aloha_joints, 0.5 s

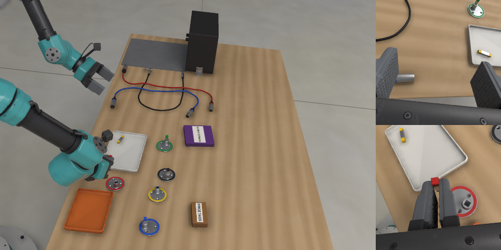R joints 11 32 106 68 34 57, 611 -231 88, 49 66 -57, 78 -62 -5, 7. L joints -14 28 129 8 -32 157, 604 141 135, 80 -32 -51, -34 -94 5, 94. Camera 636 -1131 949, 18 77 -62, 98 -16 9
[-0.237, 0.491, 2.254, 0.132, -0.553, 2.732, 1.00, 0.193, 0.559, 1.848, 1.180, 0.589, 0.998, 0.07]

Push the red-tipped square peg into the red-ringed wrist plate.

[-0.238, 0.491, 2.254, 0.134, -0.553, 2.731, 1.00, 0.276, 0.517, 2.018, 1.887, 0.421, 0.444, 0.00]
